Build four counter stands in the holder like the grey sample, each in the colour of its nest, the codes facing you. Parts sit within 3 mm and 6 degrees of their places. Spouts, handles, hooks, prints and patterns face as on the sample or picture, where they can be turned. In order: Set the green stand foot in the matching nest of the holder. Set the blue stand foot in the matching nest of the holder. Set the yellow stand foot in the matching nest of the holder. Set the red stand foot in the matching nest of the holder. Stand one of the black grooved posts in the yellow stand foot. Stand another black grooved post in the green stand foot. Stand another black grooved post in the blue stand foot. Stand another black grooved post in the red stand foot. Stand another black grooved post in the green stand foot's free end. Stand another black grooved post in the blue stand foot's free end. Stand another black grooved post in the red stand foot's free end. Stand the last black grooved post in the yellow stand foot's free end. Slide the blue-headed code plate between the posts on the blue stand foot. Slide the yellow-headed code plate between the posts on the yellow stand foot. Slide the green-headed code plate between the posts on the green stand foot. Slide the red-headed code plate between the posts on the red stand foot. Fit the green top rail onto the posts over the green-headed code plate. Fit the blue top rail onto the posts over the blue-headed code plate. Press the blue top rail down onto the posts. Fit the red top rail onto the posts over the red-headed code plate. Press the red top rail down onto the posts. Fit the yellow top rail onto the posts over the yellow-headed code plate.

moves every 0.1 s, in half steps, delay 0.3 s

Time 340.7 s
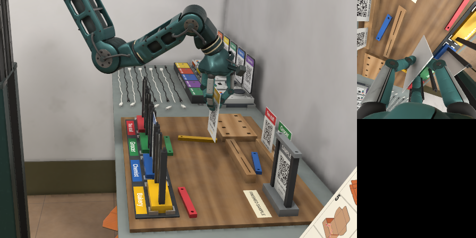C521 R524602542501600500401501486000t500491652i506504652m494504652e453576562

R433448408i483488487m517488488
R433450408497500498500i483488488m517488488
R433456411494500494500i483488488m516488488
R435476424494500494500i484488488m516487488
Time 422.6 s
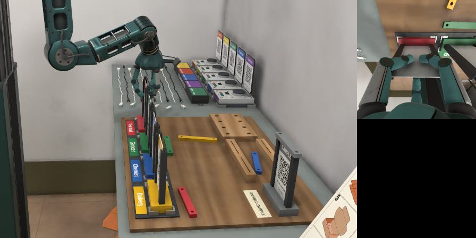C521 R476621620494600500462498407020t500482652i515509652m483510652e414580577

R522442474499512497500
R540454454500520496500
R556480435500534493500
R565508422500550488500t500496500i503502500m498501500
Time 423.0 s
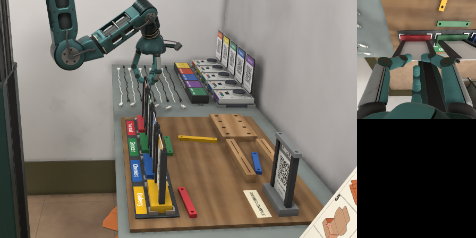C521 R478607618495600500460498408024t500480652i518510652m482511652e418580579

R564538421504558486500t500490500i508504500m493504500
R557560429504560484500t500486500i512507500m488507500
R549576438504562484500t500483500i515509500m485509500
R545586445506562485500t500483500i516509500m484509500
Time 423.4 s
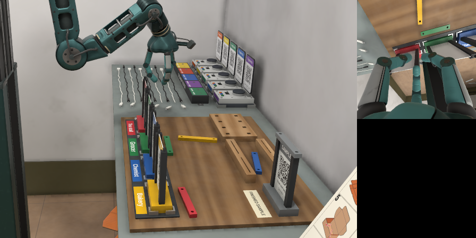C521 R490605603502600501435502424027t500478652i519511652m481511652e421580579

R538596455508556486500t500482500i516510500m484510500
R530600464507546488500t500482500i516510500m483510500
R518592476505530491500t500482500i517510500m483510500
R510580487501516494500t500482500i517510500m483510500
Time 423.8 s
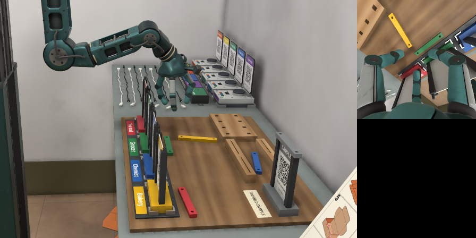C521 R501622590513599503409513461067t500458652i536521652m465520652e414580577

R503562495500508496500t500483500i516509500m484509500
R501542498t500482500i516509500m484509500
R498520499t500484500i516509499m484509499
Rt500483496i516509496m485509496
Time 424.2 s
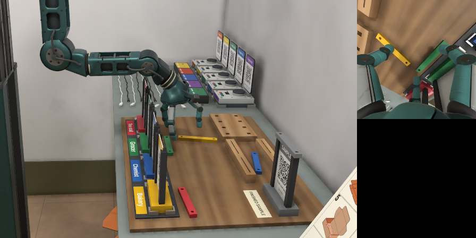C521 R505640585518598504404518481113t500435653i556532653m444532653e412580577

Rt500488496
Rt500492497
hold
Rt500500499
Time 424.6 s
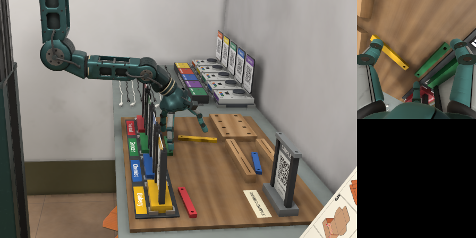C521 R505644585519598504404519482148t500413651i575543651m425543651e412580577

Rt500501500
hold
hold
R502512501
R504522500
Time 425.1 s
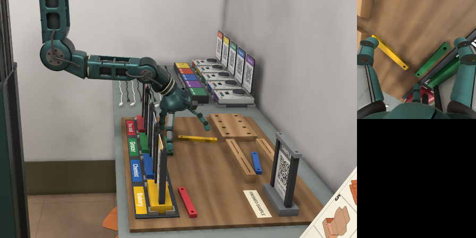C521 R505644585519598504404519481148t500409649i579545649m422545649e412580577

R504522500
R504518500t500504502i497498502m502499502
R503514502t500509503i492495503m507496503
R502508501t500512503i489494503m511494503
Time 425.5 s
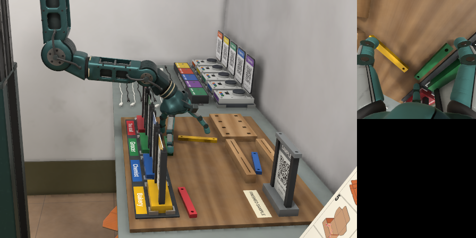C521 R505647585519598504404519481148t500409649i579545649m422545649e413580577

R500504500i491495502m511494502
Rt500505501i498499501m502499501
hold
Rt500503500
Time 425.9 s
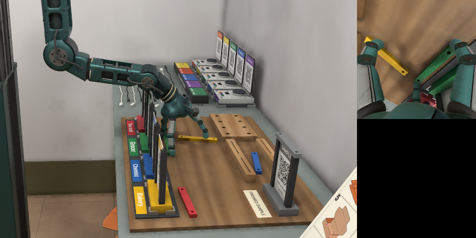C521 R506650586519598504404519481148t500419652i572542651m427542651e414580577

Rt500502500
Rt500502500
Rt500501500
hold
Rt500498500i496498502m504498502
R500496500t500501501i490494503m510494503
R500478500t500508502i482490505m518490505
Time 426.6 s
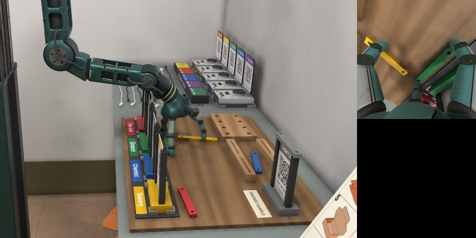C521 R506650585519598503404519481146t500425653i573542651m427542651e414580577

R500452500t500516503i474485506m526485506
R500420500
R498396499i474485505
R496386500499498502500
R490384497501496503500
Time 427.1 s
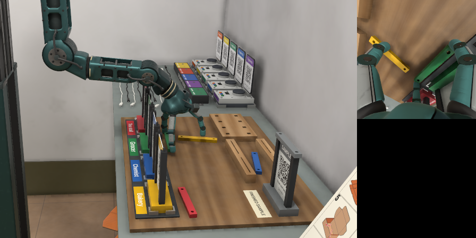C521 R506645586519598504404519481139t500432655i571541652m428541652e413580577

R476388493
R462398490500498500500
R448424486
R440450484
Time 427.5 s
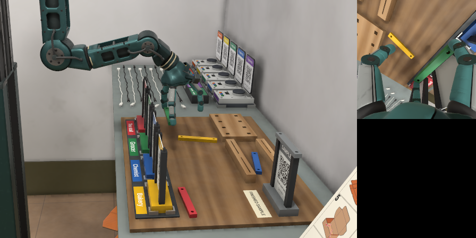C521 R505621585519598504404519480133t500440656i571541652m428541652e412580577

R453480489499498502500
R473504494
R489510496
R498504499
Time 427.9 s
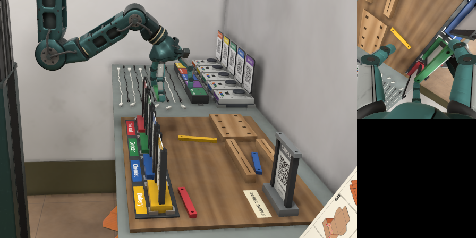C521 R494603583519598504404520479133t500440656i571541652m428541652e407580577

hold
hold
hold
hold
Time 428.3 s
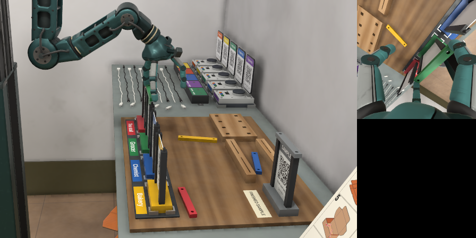C521 R490604582519598504404519478133t500440656i571541652m428541652e404580577

hold
hold
hold
hold
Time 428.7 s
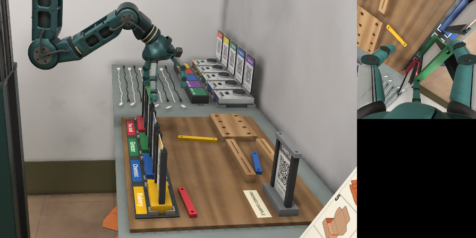C521 R491604582518598504404519478133t500440656i571541652m428541652e404580577

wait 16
R500500496505502503500
R501502491510502506500
R501502491509500505500
hold
R500502500502500501500
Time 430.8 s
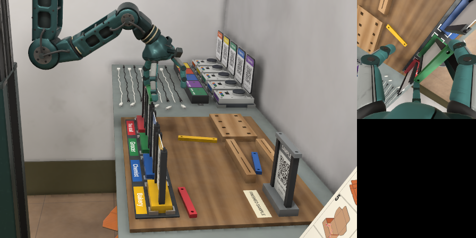C521 R491604581518598505404518479133t500440656i571541652m428541652e404580577

R499506502
R499506502
R500506500
hold
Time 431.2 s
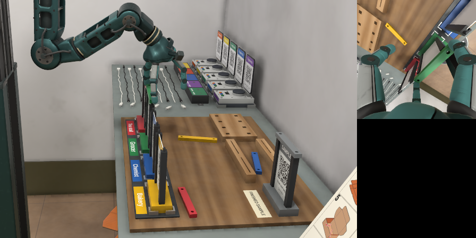C521 R491604580515598509404517480133t500440656i571541652m428541652e406580578

hold
hold
hold
R499504502
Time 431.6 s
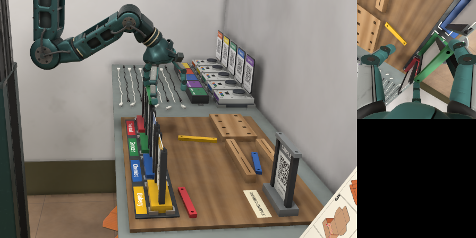C521 R491605581515598509403517480133t500440656i571541652m428541652e405580578

R499504502500500500500
R501504503
R500504504
hold
R499504502
R499504502500500500500
